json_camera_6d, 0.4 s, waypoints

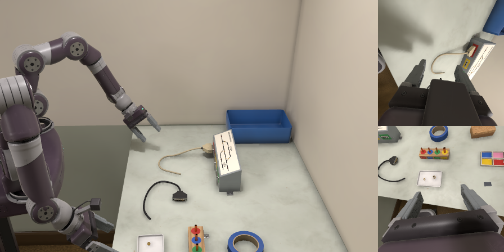R -215 315 1069, 63 53 57, 32 49 -81, 94. L -164 33 1668, 62 74 28, 78 -53 -33, 74. Base. Camera 958, 0 -87 -50
{"right": {"position": [-0.215, 0.315, 1.069], "rotation": [0.709, -0.691, -0.141, 0.319, 0.492, -0.810], "gripper": 0.094}, "left": {"position": [-0.164, 0.033, 1.668], "rotation": [0.091, -0.419, 0.903, 0.782, -0.532, -0.325], "gripper": 0.074}, "base": [0.000, 0.000, 0.000]}

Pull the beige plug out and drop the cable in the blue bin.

{"right": {"position": [-0.215, 0.315, 1.069], "rotation": [0.709, -0.691, -0.141, 0.319, 0.492, -0.810], "gripper": 0.094}, "left": {"position": [-0.101, 0.039, 1.663], "rotation": [0.400, -0.635, 0.661, 0.679, -0.279, -0.679], "gripper": 0.074}, "base": [0.000, 0.000, 0.000]}
